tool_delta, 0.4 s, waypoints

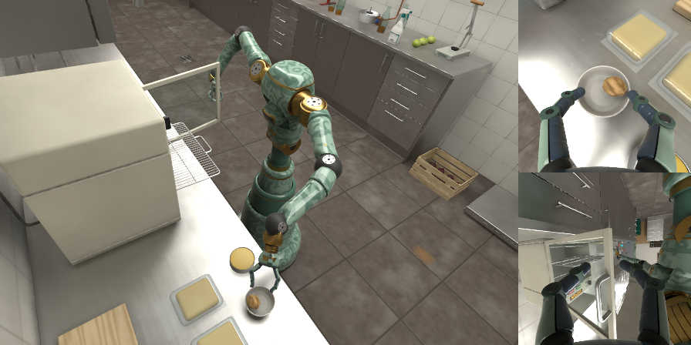R -148 772 1290, 13 34 -93, 99 0 14, 29, tips 0 -20 96, 0 20 97. L 81 771 342, -16 68 -72, -98 0 21, 44, tips 0 30 96, 0 -25 97. Camera 844, 6 70 71, 100 -9 0

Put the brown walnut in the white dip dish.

R500500500499499500499t500500500i500500500 L516499437500500500497t500497500i500498500
